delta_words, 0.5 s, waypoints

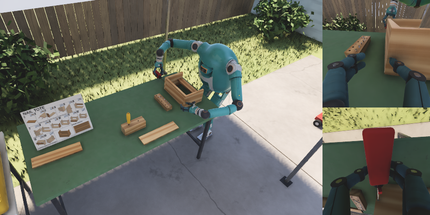R 31 1287 1865, -5 97 -25, 84 17 51, 35, tips 0 -23 143, 12 29 148, -12 29 147. L 271 1285 1420, -63 25 73, 76 4 64, 55, tips 0 40 147, 12 -33 146, -12 -33 146. Base. Camera 1359, 3 68 73, 100 -5 0

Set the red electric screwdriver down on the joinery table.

R left 10 up 1 away 16 tipaway 0 close 15t500537480i500463484m500464485 L right 1 tipaway 0 close 5t500495498i500499500m500500500 B500500500
